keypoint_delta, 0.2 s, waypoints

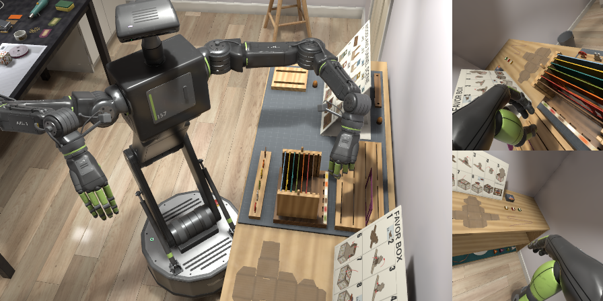R -387 949 721, 0 100 0, 54 0 -84, 96, tips 15 -12 123, 21 106 124, 4 106 125, -13 107 122, -28 104 102. L 276 1146 934, 6 100 -4, 47 0 88, 16, tips 15 -31 125, 24 -62 125, 6 -63 125, -10 -40 66, -21 -39 60. Base. Camera 1332, -5 74 67, 100 7 0

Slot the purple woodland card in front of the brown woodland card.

R500500500 L517500492492500508514500500t500500500i500500500m500500500r500500500l500500499 B500500500
